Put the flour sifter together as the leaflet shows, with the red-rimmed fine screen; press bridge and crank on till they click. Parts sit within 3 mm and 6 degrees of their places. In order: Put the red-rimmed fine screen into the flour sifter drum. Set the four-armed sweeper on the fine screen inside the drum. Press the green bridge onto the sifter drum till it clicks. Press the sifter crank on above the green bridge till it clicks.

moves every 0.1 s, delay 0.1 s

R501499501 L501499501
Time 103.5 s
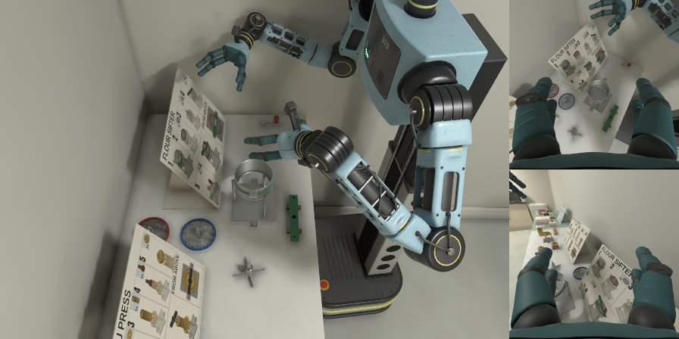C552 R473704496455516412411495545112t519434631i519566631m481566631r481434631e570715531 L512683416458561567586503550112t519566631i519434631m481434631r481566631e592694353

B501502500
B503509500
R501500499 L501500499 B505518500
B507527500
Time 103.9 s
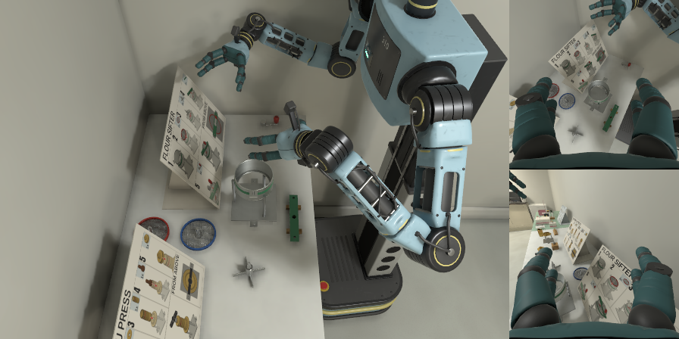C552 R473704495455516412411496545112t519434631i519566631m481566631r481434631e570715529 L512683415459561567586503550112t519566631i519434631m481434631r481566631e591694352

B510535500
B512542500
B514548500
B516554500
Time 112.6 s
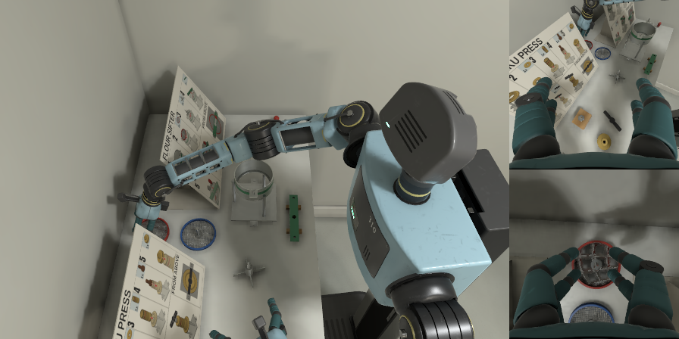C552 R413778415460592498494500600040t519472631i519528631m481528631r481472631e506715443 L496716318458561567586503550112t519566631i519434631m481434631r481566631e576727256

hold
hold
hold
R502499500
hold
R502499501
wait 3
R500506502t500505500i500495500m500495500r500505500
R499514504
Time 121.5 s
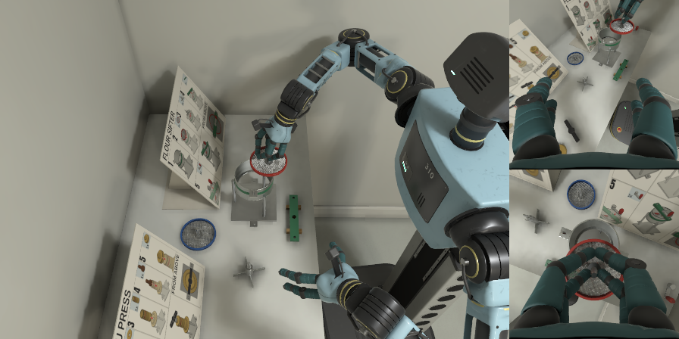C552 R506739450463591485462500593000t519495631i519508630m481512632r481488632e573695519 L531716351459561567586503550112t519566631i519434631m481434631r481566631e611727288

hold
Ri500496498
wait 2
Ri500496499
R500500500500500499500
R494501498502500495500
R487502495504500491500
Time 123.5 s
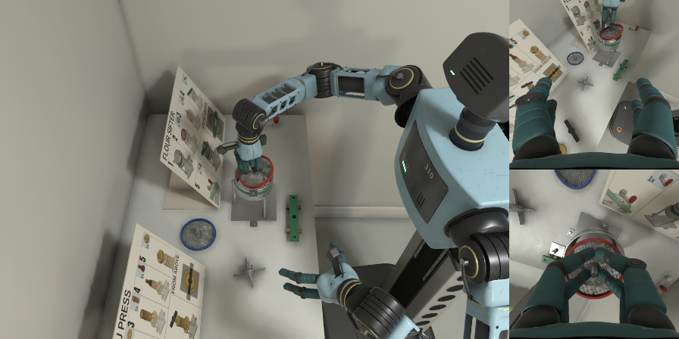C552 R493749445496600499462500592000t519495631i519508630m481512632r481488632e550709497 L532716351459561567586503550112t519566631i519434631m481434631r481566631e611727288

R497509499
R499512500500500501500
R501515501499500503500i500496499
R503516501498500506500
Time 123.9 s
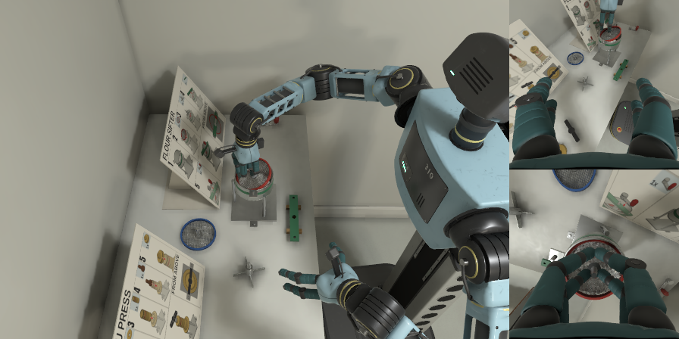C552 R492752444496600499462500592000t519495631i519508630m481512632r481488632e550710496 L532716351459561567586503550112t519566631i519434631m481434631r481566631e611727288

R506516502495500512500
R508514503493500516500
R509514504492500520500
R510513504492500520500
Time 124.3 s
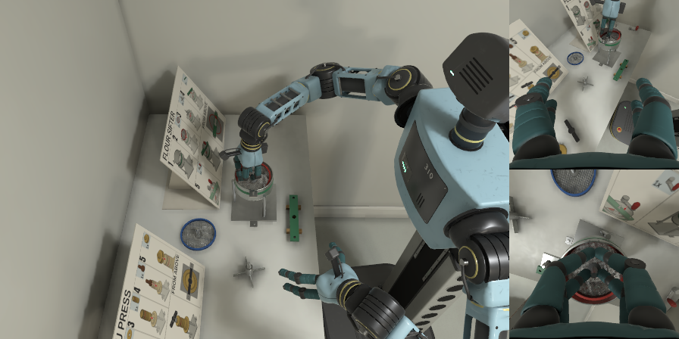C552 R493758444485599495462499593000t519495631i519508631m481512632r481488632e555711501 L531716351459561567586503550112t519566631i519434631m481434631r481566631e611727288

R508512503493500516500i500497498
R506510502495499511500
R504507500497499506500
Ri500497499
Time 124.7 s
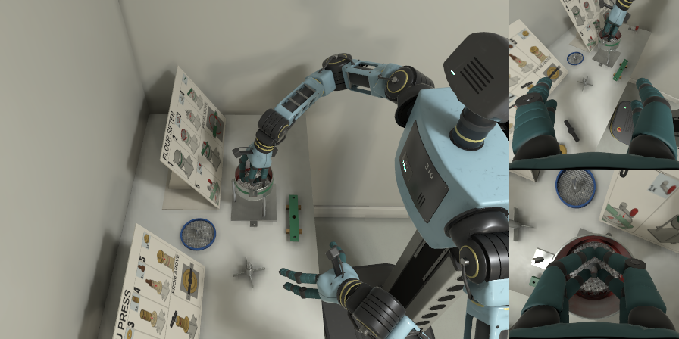C552 R495762445467593487462500593000t519495631i519508630m481512632r481488632e565710509 L532716351459561567586503550112t519566631i519434631m481434631r481566631e611727288

hold
hold
hold
Rt500501499i500498499m500494498r500506498
Rt500496500i500502500m500498499r500502499
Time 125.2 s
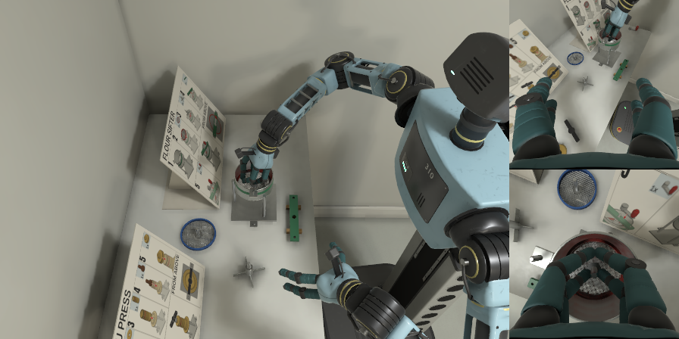C552 R495763445465592485462500592000t519495631i519508630m481512632r481488632e566710510 L532716351459561567586503550112t519566631i519434631m481434631r481566631e611727288

Rt500491500i500506500m500503499r500498499
Rt500490501i500508501m500504500r500496500
Rm500504500
Rr500497500
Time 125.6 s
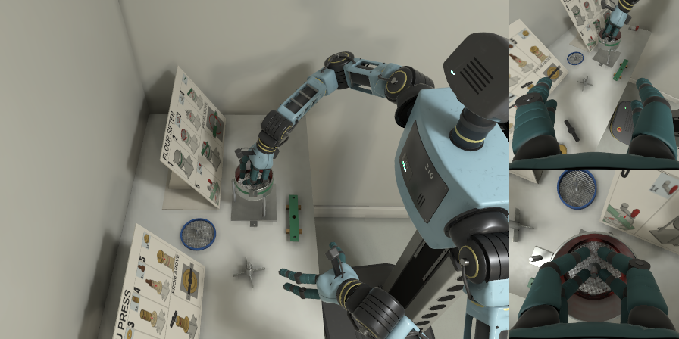C552 R495763445465592486462500592011t519486631i519513631m481515631r481485631e566710510 L532716351459561567586503550112t519566631i519434631m481434631r481566631e611727288

Rm500501500r500499500
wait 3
R501486500t500489500i500512500m500511500r500489500
R501471500t500481500i500519500m500518500r500482500
R498453497
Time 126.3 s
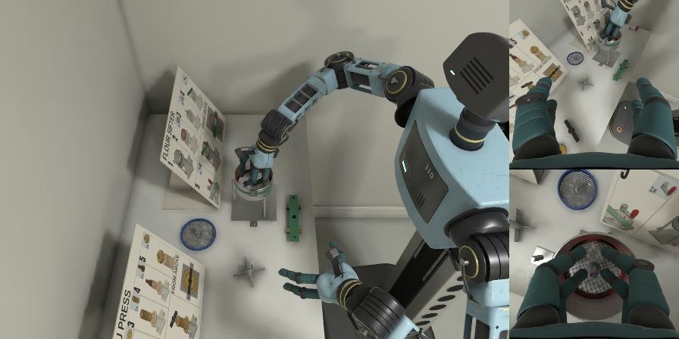C552 R495761445465592486462500592026t519479631i519521631m481520632r481479632e566710510 L532716351459561567586503550112t519566631i519434631m481434631r481566631e611727288

R495444491500499500500
R486449478
R477462464500498500500
R469484454501498499500
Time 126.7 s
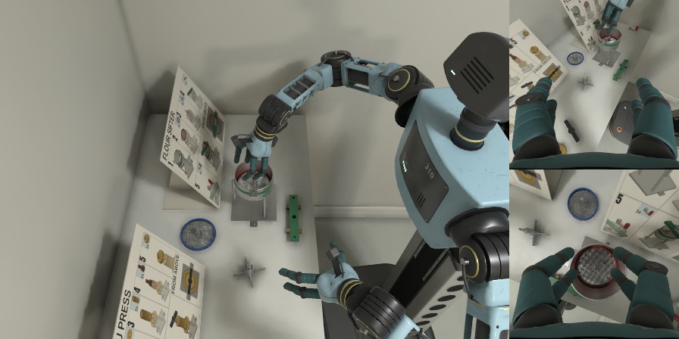C552 R493746443465592485461500592052t519465631i519534631m481533632r481467631e561707508 L532716351459561567586503550112t519566631i519434631m481434631r481566631e611727288

R467504448501497500500
R470519444
R476527442500498500500
R486531441500498500500
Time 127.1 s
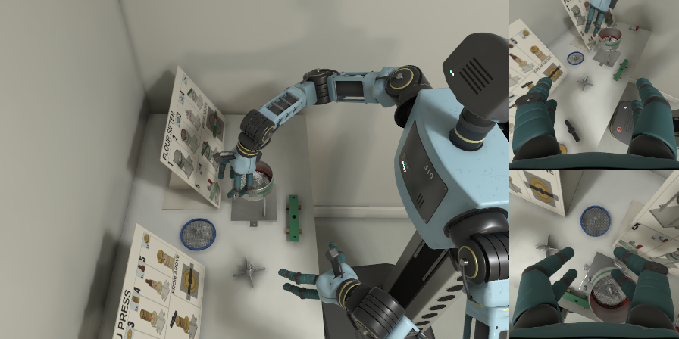C552 R483744427466593485459500591053t519465631i519535631m481534631r481466631e548711493 L531716351459561567586503550112t519566631i519434631m481434631r481566631e611727288

R496532440500498500500
R507532440500497501500e491517454
R516532440
R524533442500498500500
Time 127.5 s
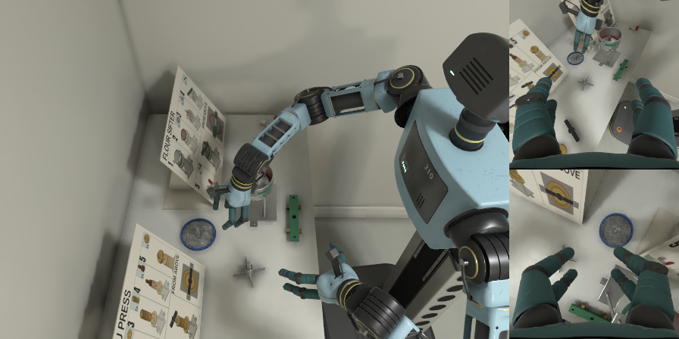C552 R480756404468593485456500590053t519465631i519535631m481534631r481466631e542715477 L532716351459561567586503550112t519566631i519434631m481434631r481566631e611727288

R528533445500498500500
R528533450
R525533457499498500500
R518530470499498500500
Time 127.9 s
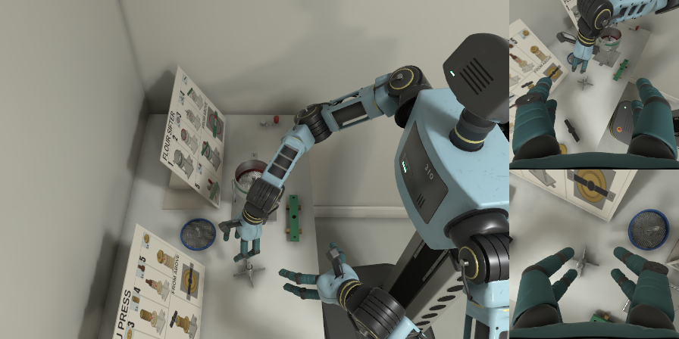C552 R487765388468594485455499589053t519465631i519535631m481534631r481466631e542721464 L532716351459561567586503550112t519566631i519434631m481434631r481566631e611727288

R512526483
R506517494
hold
hold
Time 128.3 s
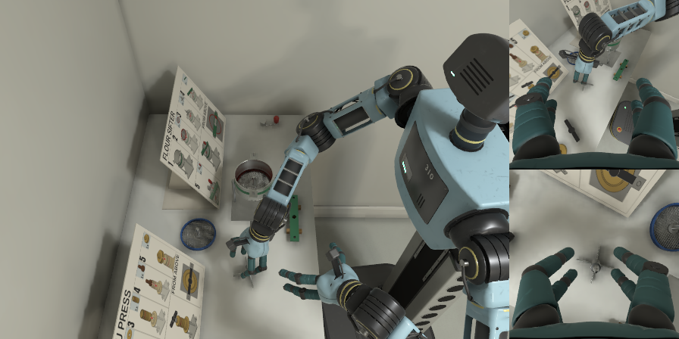C552 R492775380469594484453500588053t519465631i519535631m481534631r481466631e544723458 L532716351459561567586503550112t519566631i519434631m481434631r481566631e611727288

hold
hold
R500508502t500505500i500495500m500495500r500505500
R499517504
R499524504t500505500i500495500m500495500r500505500
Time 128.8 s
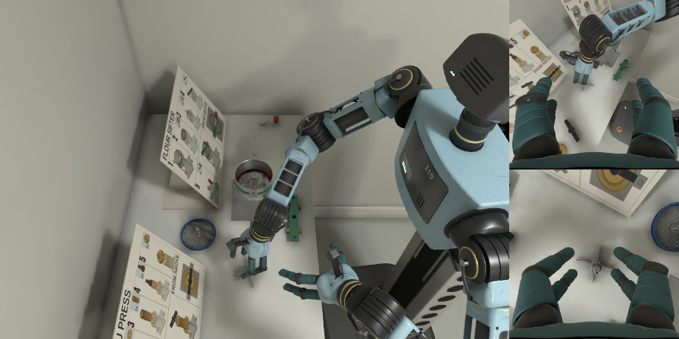C552 R492776380469593483453500588052t519466631i519534631m481533631r481466631e544724458 L532716351459561567586503550112t519566631i519434631m481434631r481566631e611727288

R500525504t500505500i500495500m500494500r500505500
R501523503t500505500i500495500m500494500r500506500
R501520502t500505500i500495500m500494500r500506500
R501514501t500506500i500494500m500494500r500506500
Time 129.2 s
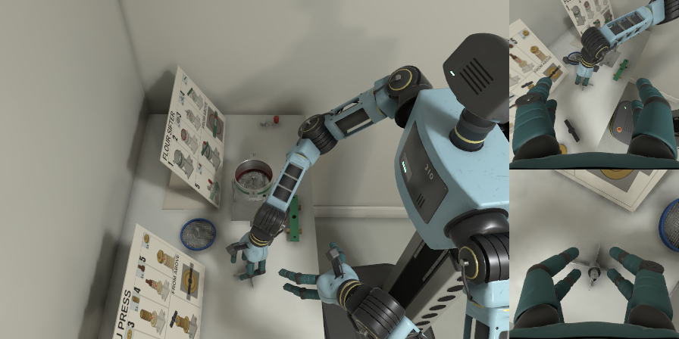C552 R492784381469594484453500588039t519473631i519528631m481527632r481473631e546726457 L532716351459561567586503550112t519566631i519434631m481434631r481566631e611727288

Rt500506500i500494500m500494500r500506500
Rt500506500i500494500m500494500r500506500
Rt500506500i500494500m500494500r500506500
Rt500506500i500494500m500494500r500506500
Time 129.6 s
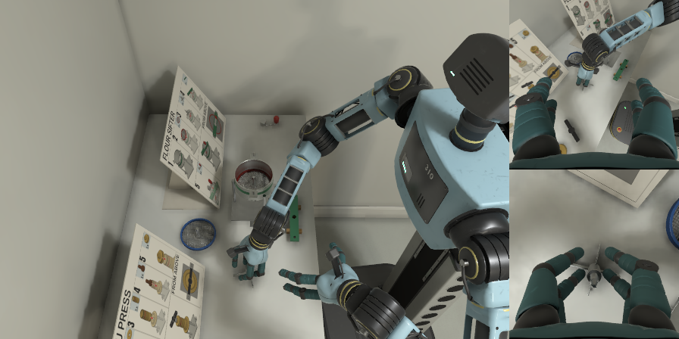C552 R492787381469593483453500588026t519480631i519522631m481520632r481479631e546726457 L532716351459561567586503550112t519566631i519434631m481434631r481566631e611727288

Rt500506500i500494500m500494500r500506500
Rt500506500i500494500m500499500r500501500
Rt500506500i500494500m500499499
Rt500506500i500494500
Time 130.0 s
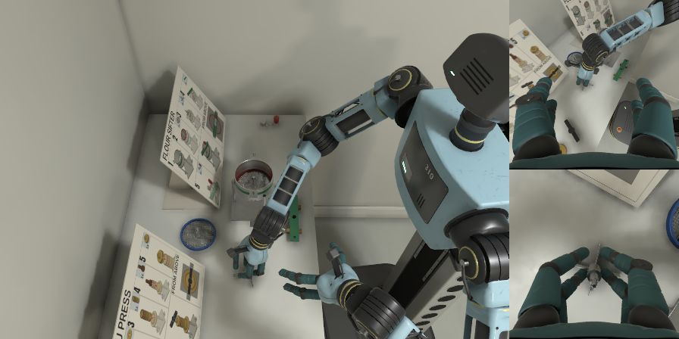C552 R492787381469593483453500588012t519487631i519515631m481517632r481483632e546726457 L532716351459561567586503550112t519566631i519434631m481434631r481566631e611727288

Rt500506500i500494500r500501499
Rt500506500i500494500
Ri500494499
Rt500502498i500496498m500494498r500506498
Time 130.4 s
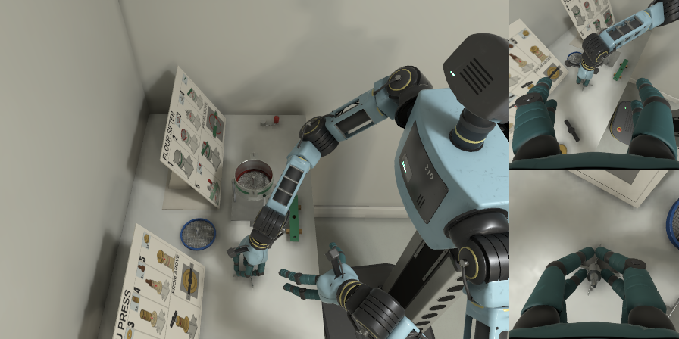C552 R492787381469593483453500588000t519494632i519509631m481518632r481482632e546726457 L532716351459561567586503550112t519566631i519434631m481434631r481566631e611727288

Rt500502498i500496497m500493498r500508498
hold
Ri500496498
R501498501
R501494501
R501486501e500499501
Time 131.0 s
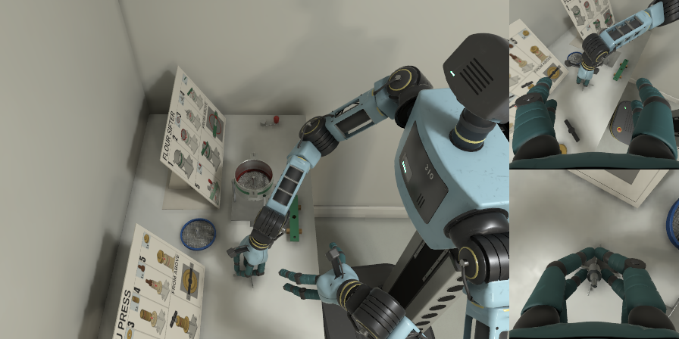C552 R492787381469593483453500588000t519494631i519507630m481517631r481483631e546726457 L532716351459561567586503550112t519566631i519434631m481434631r481566631e611727288

R501474501
R501461501
R501448501500501500500
R501439501500502500500
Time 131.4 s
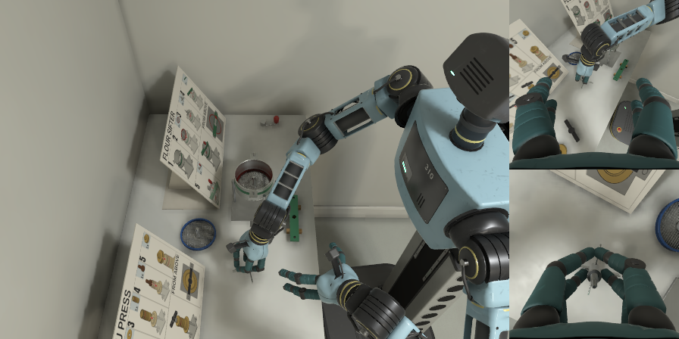C552 R492781381468593483453500588000t519494631i519507630m481517631r481483632e546725458 L532716351459561568586503550112t519566631i519434631m481434631r481566631e611727288

R501433501500503500500
R501431503500504499500e486481498
R501430508500504499500
R502434517500504499500
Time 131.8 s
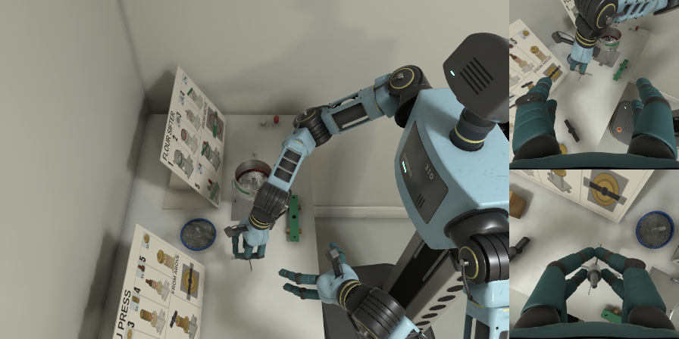C552 R492760381468593484456500590000t519494631i519507630m481517631r481483632e541720459 L532716351459561568586503550112t519566631i519434631m481434631r481566631e611727288

R502439530501504500500
R503450543501504500500
R504462555501504500500e499482544
R504475563500504500500
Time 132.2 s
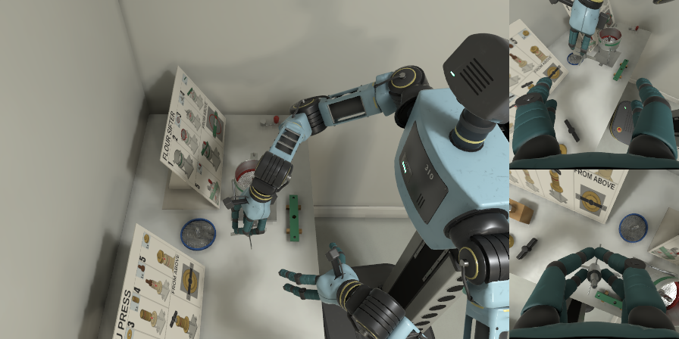C552 R492738391467593486460500592000t519494631i519507630m481517631r481483632e538714464 L532716351459561568586503550112t519566631i519434631m481434631r481566631e611727288

R504486568500504499500
R505494570500504499500
R505498571500504499500
R505500571501504499500
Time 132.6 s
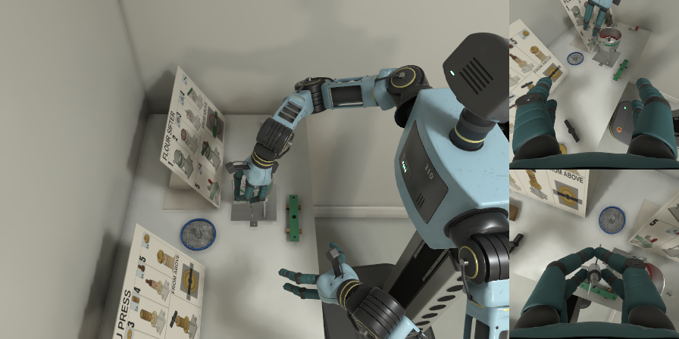C552 R493734410467593487464500593000t519494631i519507630m481517631r481483632e541710482 L532716351459561568586503550112t519566631i519434631m481434631r481566631e611727288

R505503571501505499500
R505507567501504500500
R504512561501504500500
R504516548501503500500
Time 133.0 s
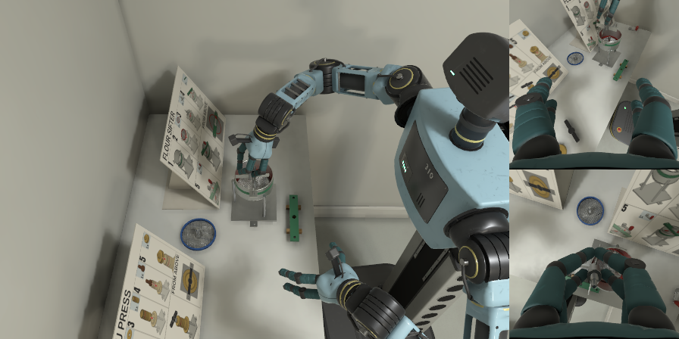C552 R494735435466593489469500595000t519494631i519507630m481517631r481483632e552707500 L532716351459561568586503550112t519566631i519434631m481434631r481566631e611727288

R503519530
R502517515
R501511506500501500500r500506498
hold
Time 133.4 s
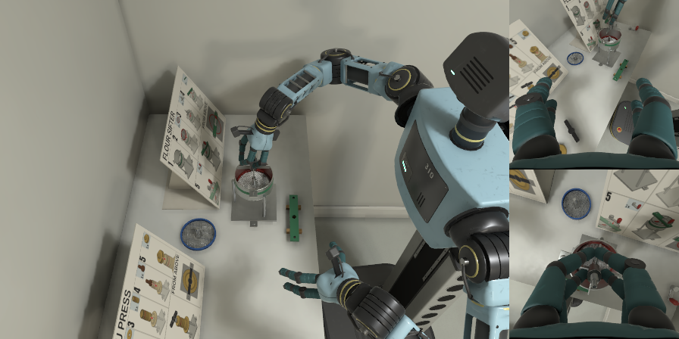C552 R494741446466594490471500596000t519494631i519507630m481517631r481483632e561705509 L532716351459561567586503550112t519566631i519434631m481434631r481566631e611727288

hold
hold
hold
hold
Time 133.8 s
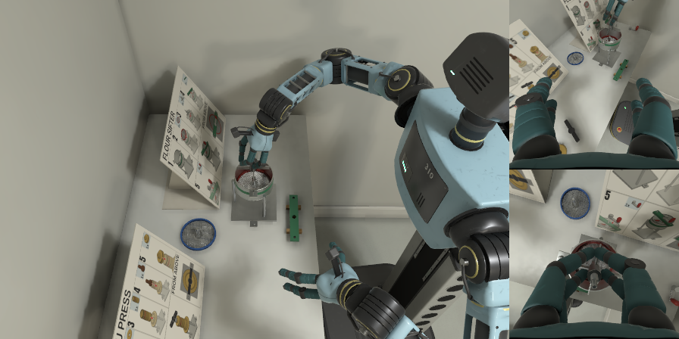C552 R494742446466593490471500596000t519494631i519507630m481517631r481483632e561705509 L532716351459561567586503550112t519566631i519434631m481434631r481566631e611727288

hold
R501510499500501500500
R502520499500502500500
R502525499501503499500
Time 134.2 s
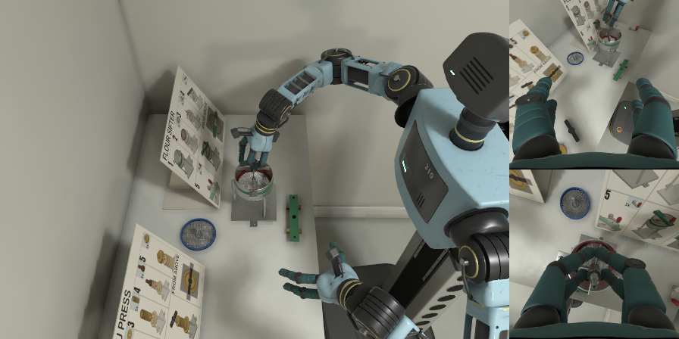C552 R494743446466593490472500596000t519494631i519507630m481517631r481483632e561705509 L532716351459561567586503550112t519566631i519434631m481434631r481566631e611727288

R502523499
R502519500
R501516500i500497499
R501516500
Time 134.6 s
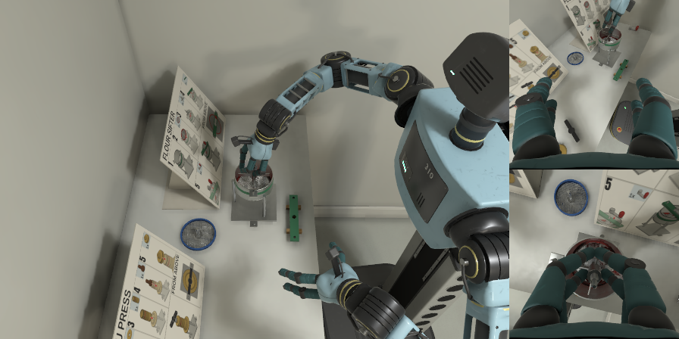C552 R494751446467594492474500597000t519494631i519507630m481517631r481483632e562708508 L531716351459561567586503550112t519566631i519434631m481434631r481566631e611727288

R501518500
R502521500
R501520500i500496498
R501515500
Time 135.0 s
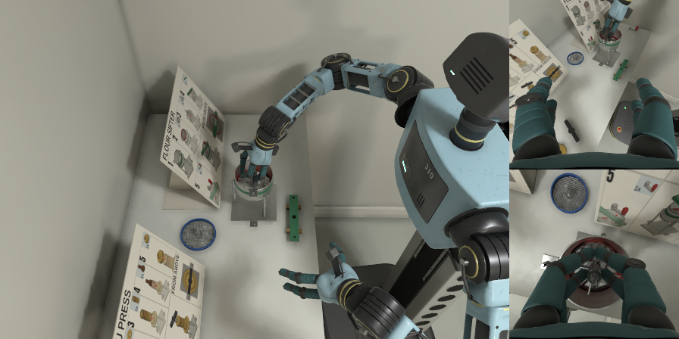C552 R494757446467594492474500597000t519494631i519508631m481517631r481483632e563709508 L532716351459561567586503550112t519566631i519434631m481434631r481566631e611727288

hold
hold
Ri500497499
hold
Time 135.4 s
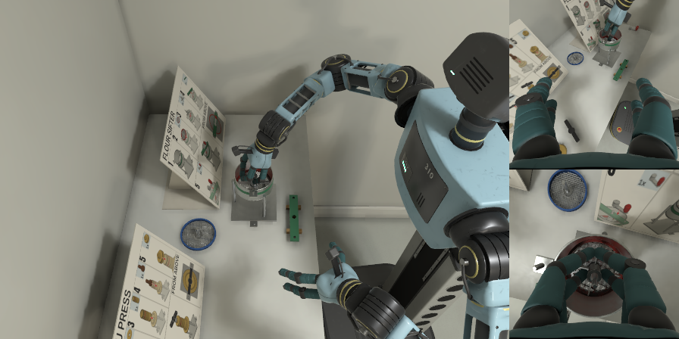C552 R494761445467594491474500597000t519494631i519508630m481517631r481483631e563711508 L532716351459561567586503550112t519566631i519434631m481434631r481566631e611727288

hold
Rt500500499i500498499m500495498r500505498
Rt500493500i500505500m500499499r500501499
Rt500486500i500512500m500503499r500497499
Rt500486501i500513501m500504500r500495500
Rm500504500
hold
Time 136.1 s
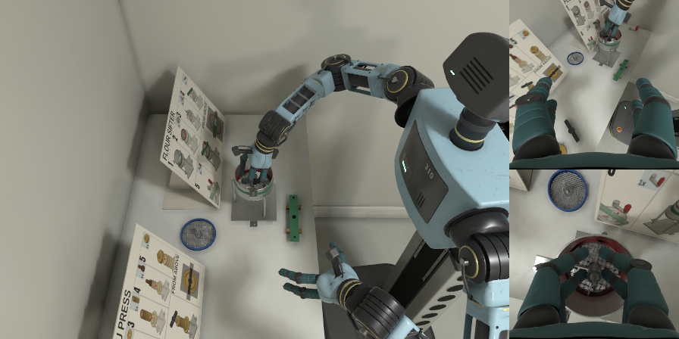C552 R494761445467594491474500597017t519483631i519516631m481519631r481481631e563711508 L532716351459561567586503550112t519566631i519434631m481434631r481566631e611727288

Rm500501500
hold
Ri500501500
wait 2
R504486500t500488500i500511500m500511500r500489500e501499501
R508473498500498501500t500482500i500518500m500517500r500482500
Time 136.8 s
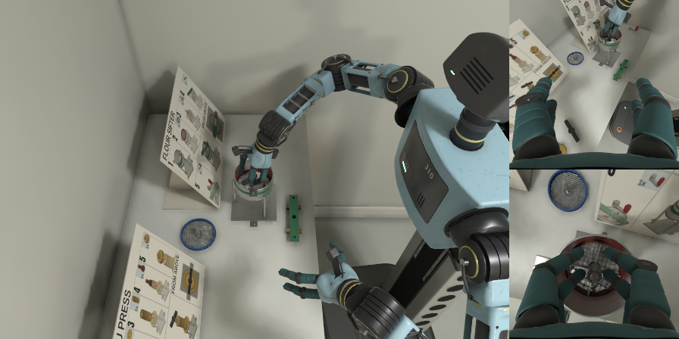C552 R494760445467594492474500597027t519479631i519522631m481522631r481478631e563711508 L532716351459561567586503550112t519566631i519434631m481434631r481566631e611727288

R523465491504488501500m500516500r500484500
R538467483508477501500
R551477477512468500500
R559489474514463499500
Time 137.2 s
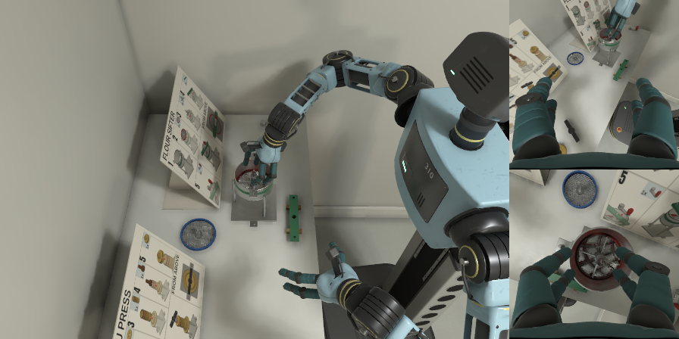C552 R502750442466594491460494591060t519462631i519538631m481538631r481462631e564708509 L532716351459561567586503550112t519566631i519434631m481434631r481566631e611727288

R561503473514461497500
R559515473514461494500
R551530476513461491500
R541542481512461489500
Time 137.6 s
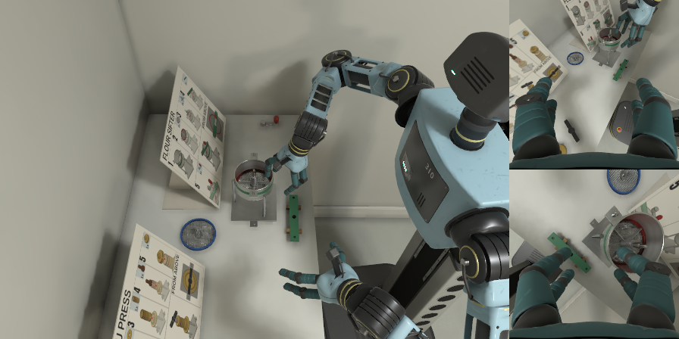C552 R521751434472596493425483565061t519461631i519539631m481539631r481461631e563708509 L532716351459561567586503550112t519566631i519434631m481434631r481566631e611727288

R529552486511461487500
R518557491509462486500
R510555495507465485500
R504549498505471486500
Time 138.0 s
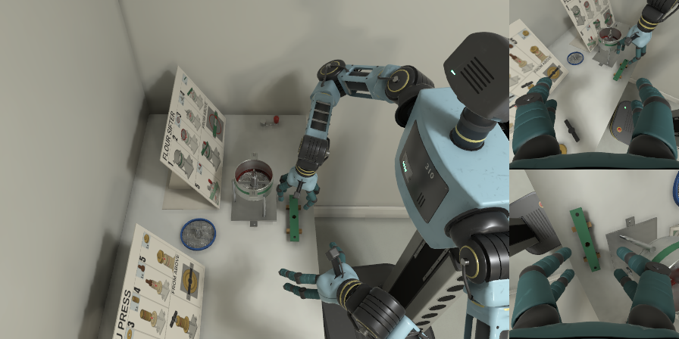C552 R530768429489599497404490524061t519461631i519539631m481539631r481461631e561714504 L532716351459561567586503550112t519566631i519434631m481434631r481566631e611727288

R502537500503480491500
R501526500
R502515501
hold
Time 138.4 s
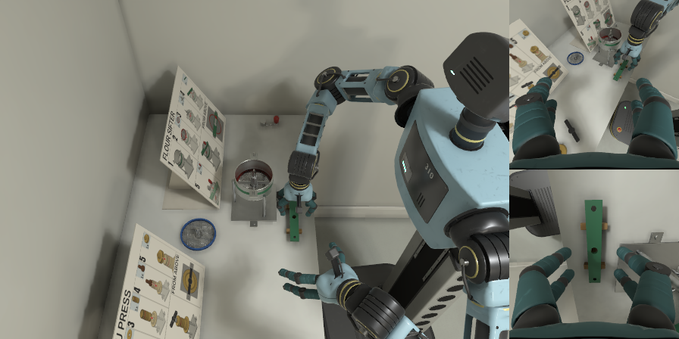C552 R531781429499600500400499502061t519461631i519539631m481539631r481461631e560717500 L531716351459561567586503550112t519566631i519434631m481434631r481566631e611727288

hold
R500500500500500500500
R500500500
hold
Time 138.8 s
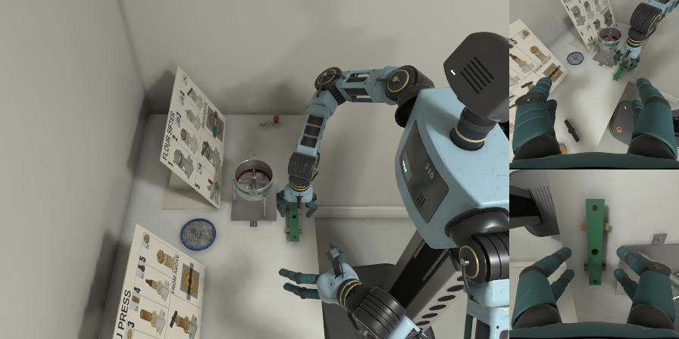C552 R531782429499600500400500502061t519461631i519539631m481539631r481461631e560718500 L532716351459561567586503550112t519566631i519434631m481434631r481566631e611727288

hold
R500508501t500505500i500495500m500495500r500505500
R499516501
R499522501m500495500
R499522500t500505500i500495500m500495500r500505500
